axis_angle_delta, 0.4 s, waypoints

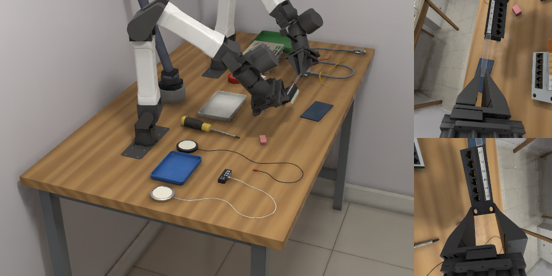R 419 -111 117, 49 41 -77, 84 3 55, 43. L 428 81 124, 42 -67 -61, -82 0 -57, 9. Camera 860 -1698 929, -34 80 -50, 92 39 -2

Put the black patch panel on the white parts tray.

right position: 0.1 -0.2 0.0; rotation: 0.27 0.74 -0.61 0.5; gripper: 3.3
left position: 0.2 -0.4 0.0; rotation: 0.34 0.73 0.59 0.1; gripper: 0.0
